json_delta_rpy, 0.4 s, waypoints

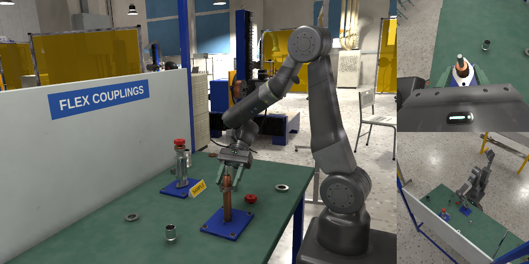R 411 73 155, 0 77 -64, 100 0 0, 51. Base. Camera 11 912 580, 50 -83 -26, -86 -50 -5

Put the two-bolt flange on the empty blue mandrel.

{"arm": {"position": {"x": -0.6, "y": -0.6, "z": -86.6}, "rotation": {"roll": -0.2, "pitch": 0.0, "yaw": -0.1}, "grip": 0.38}, "base": {"forward": -0.1, "left": -0.1, "turn_left": 0.0}}
